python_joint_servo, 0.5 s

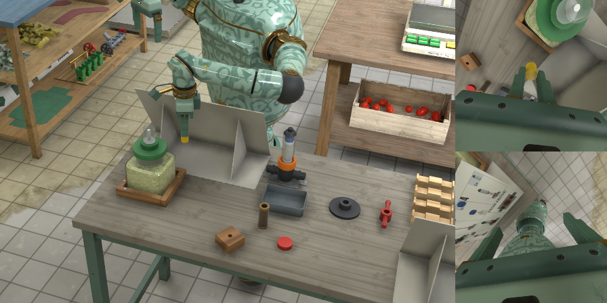R joints 143 29 -95 103 -91 119 -145, 400 -98 1173, 0 0 -100, 0 -100 0, 110. L joints 114 49 -90 96 142 -123 56, 521 269 1036, 1 0 -100, -56 -83 0, 21. Torso joints 263. Base. Camera 1357 1440 2009, -53 -61 -59, -77 63 3
right.servo_j([2.490, 0.504, -1.664, 1.800, -1.591, 2.074, -2.539])
right.gripper.move(0.110)
left.servo_j([1.994, 0.859, -1.570, 1.677, 2.478, -2.139, 0.977])
left.gripper.move(0.021)
torso.move(0.263)
base.move(0.000, 0.000, 0.000)

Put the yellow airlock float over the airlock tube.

left.servo_j([2.071, 0.699, -1.592, 1.529, 2.566, -2.184, 1.022])
left.gripper.move(0.000)
